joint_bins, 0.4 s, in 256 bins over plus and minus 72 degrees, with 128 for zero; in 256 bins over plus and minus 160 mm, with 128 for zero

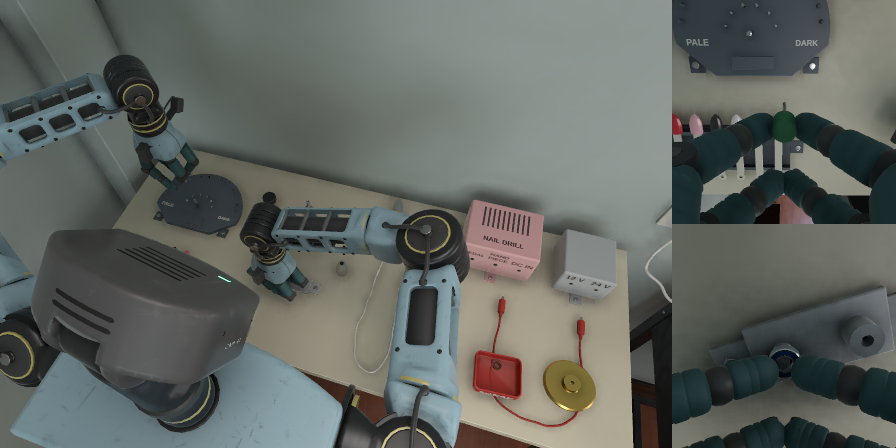R joints 93 1 -109 93 -88 70 18, 370 75 9, 0 0 -100, -29 -96 0, 5, tips 19 -10 108, 19 11 108, -19 7 108, -19 -7 108. L joints 135 62 -124 109 -69 90 -49, 439 291 215, 0 0 -100, 0 -100 0, 8, tips 19 12 130, 19 -12 131, -19 -6 130, -19 6 130. Torso joints 620. Base. Camera -12 -194 901, 53 19 -83, 31 -95 -2

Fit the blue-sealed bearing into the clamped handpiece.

141 133 136 135 139 136 99 0 128 128 128 128 128 128 128 128 128 128 128 128 129 127 129 127 129 130 128 0 128 128 128 128 128 128 128 128 128 128 128 128 121 128 128 128
